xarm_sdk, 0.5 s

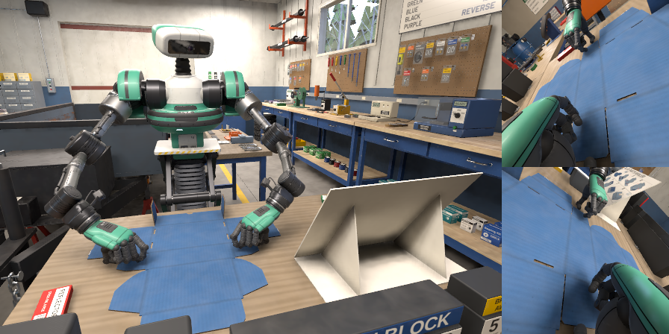R 586 -173 801, 4 14 -99, 32 94 15, 30, tips 15 15 107, 16 77 108, 6 44 74, -10 40 66, -21 39 59. L 587 152 801, 5 -15 -99, -31 94 -16, 30, tips 15 -15 107, 16 -77 108, 6 -43 74, -10 -40 66, -21 -39 59. Base. Camera 1259 -1 1252, -93 22 -29, 23 97 0
right.set_servo_cartesian([585.9, -172.8, 801.0, 171.6, -0.2, 161.4])
right.set_gripper_position(268)
right.move_thumb(15.4, 15.2, 107.0)
right.move_index(15.9, 77.3, 107.7)
right.move_middle(6.0, 43.6, 74.1)
right.move_ring(-10.3, 40.2, 65.8)
right.move_little(-21.1, 39.2, 59.4)
left.set_servo_cartesian([586.6, 152.2, 801.5, -171.0, 0.0, -161.9])
left.set_gripper_position(264)
left.move_thumb(15.1, -15.4, 107.2)
left.move_index(16.1, -77.2, 107.6)
left.move_middle(6.2, -43.3, 74.1)
left.move_ring(-9.6, -40.0, 65.7)
left.move_little(-21.2, -39.0, 59.3)
base.move(0.0, 0.0, 0.0)

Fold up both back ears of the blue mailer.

right.set_servo_cartesian([585.5, -164.3, 821.7, 171.2, -0.5, 161.5])
right.set_gripper_position(248)
right.move_thumb(17.1, 17.5, 106.4)
right.move_index(16.3, 76.8, 107.7)
right.move_middle(6.0, 43.6, 74.2)
right.move_ring(-10.4, 40.2, 65.8)
right.move_little(-20.7, 39.2, 59.4)
left.set_servo_cartesian([587.0, 144.5, 821.9, -170.7, -0.2, -162.0])
left.set_gripper_position(244)
left.move_thumb(17.0, -17.0, 106.3)
left.move_middle(6.2, -43.3, 74.2)
left.move_ring(-9.7, -40.2, 65.7)
left.move_little(-21.1, -39.0, 59.1)
base.move(0.2, -0.1, 0.0)
